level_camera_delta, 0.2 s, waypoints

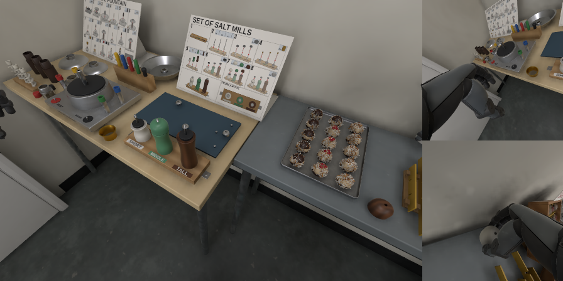R 707 475 436, 0 99 10, 99 -1 12, 44, tips 17 15 123, 26 75 125, 6 76 124, -13 40 62. L -445 287 310, -1 100 0, 47 1 -88, 60, tips 16 -8 124, 27 -85 125, 6 -85 125, -13 -40 66. Base. Head 0 49. Camera 1393, 0 75 66, 100 0 0

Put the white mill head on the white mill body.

R499449500500500500485t501516498i499491499m500491498r500500498 L500500500t500500500i500500500m500499500r500500500 B500500500
